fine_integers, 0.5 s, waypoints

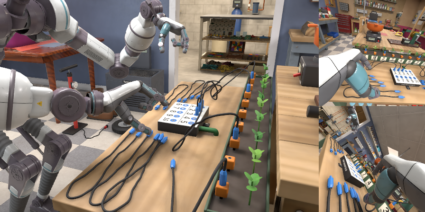R 795 -173 88, 64 39 -66, 26 70 66, 51, tips 22 9 154, 21 106 155, 9 55 93. L 695 285 198, 17 -62 -77, -96 -27 0, 50, tips 21 -10 153, 22 -106 155, 9 -54 92. Base. Camera 1084 -857 409, -35 86 -37, 93 37 0
79548,-17265,8826,6578,23565,8053,5062,2158,940,15369,2147,10609,15462,875,5476,9295,69501,28538,19797,20853,-15848,7594,5013,2116,-965,15340,2155,-10599,15506,879,-5437,9241,0,0,0

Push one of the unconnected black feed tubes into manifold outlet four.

79162,-17908,8729,7517,23488,8325,5055,2163,931,15372,2152,10603,15465,877,5481,9229,69487,28556,19764,20859,-15847,7588,4969,2151,-1015,15335,2154,-10594,15508,880,-5456,9238,0,-2,-1
